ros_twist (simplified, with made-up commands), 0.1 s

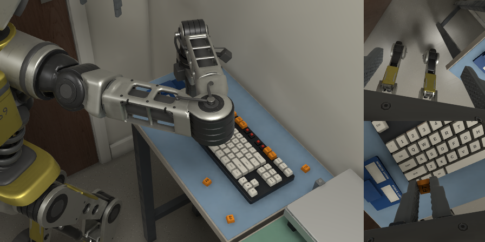R 319 -346 94, 0 1 -100, -65 -76 -1, 16. L 403 -3 206, 0 0 -100, 0 -100 0, 110. Base. Camera -493 -780 1025, 58 33 -75, 50 -87 0

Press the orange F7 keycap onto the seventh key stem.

right_twist: {linear: {x: 0.028, y: -0.233, z: -0.011}, angular: {x: 0.00, y: 0.00, z: -1.30}}
right_gripper: {position: 0.007}
left_twist: {linear: {x: 0.000, y: 0.000, z: 0.000}, angular: {x: 0.00, y: 0.00, z: 0.00}}
left_gripper: {position: 0.110}
cmd_vel: {linear: {x: 0.000, y: 0.000}, angular: {z: 0.00}}
